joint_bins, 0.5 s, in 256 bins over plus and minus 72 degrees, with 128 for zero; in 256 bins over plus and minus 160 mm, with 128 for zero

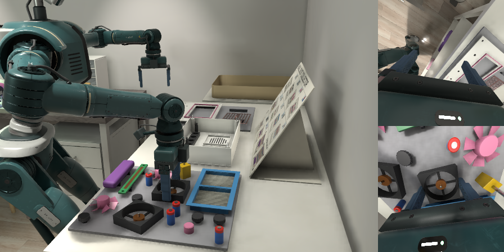R joints 78 79 -93 104 -96 76 -134, 396 -423 29, 0 0 -100, 34 94 0, 80. L joints 88 77 -86 115 -89 92 -54, 389 356 133, 0 -1 -100, 100 -3 0, 110. Torso joints 354. Base. Camera 345 -1228 462, 12 94 -32, 99 -13 -2

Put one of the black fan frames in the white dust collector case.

133 130 133 131 131 137 128 160 128 128 128 128 128 128 128 255 128 128 128 128
